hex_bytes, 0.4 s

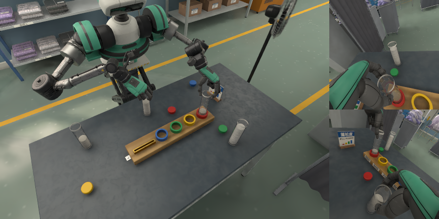R -102 639 654, 15 96 24, 85 0 -53, 39, tips 15 19 125, 24 73 126, 6 73 126, -10 40 66, -21 39 59. L 202 605 620, -9 96 -27, -93 2 37, 40, tips 15 -18 124, 25 -74 126, 6 -72 126, -10 -43 56, -22 -42 51. Base. Camera 786, 0 75 66, 100 0 0

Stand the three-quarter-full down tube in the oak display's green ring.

800800800800800800C2380C8607E47F77C87F58007C57EA8017FF7DD80D8037D987B7D16AD7F680B7FE5BE80388E8037F776F802801749802805808840801814828800800800
